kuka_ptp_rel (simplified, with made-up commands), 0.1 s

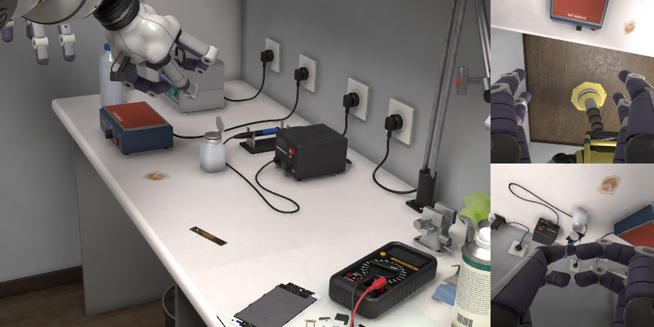R joints 138 6 -123 76 -74 53 129, 941 28 208, 65 12 -75, -39 90 -19, 0, tips 0 0 235, 29 18 173, -29 18 173, -29 -18 173. L joints 147 31 -123 80 -47 98 -48, 708 323 272, 0 0 -100, 6 -100 0, 202, tips 29 117 235, 29 -117 235, -29 -117 235, -29 117 235. Torso joints 303. Camera 267 -1304 675, 48 78 -39, 86 -52 2

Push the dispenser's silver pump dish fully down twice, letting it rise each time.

R: PTP_REL {A1 0.47, A2 -0.11, A3 -0.48, A4 0.14, A5 0.59, A6 -0.30, A7 -0.12}
L: PTP_REL {A1 0.05, A2 -0.02, A3 0.02, A4 -0.05, A5 0.02, A6 0.05, A7 0.00}
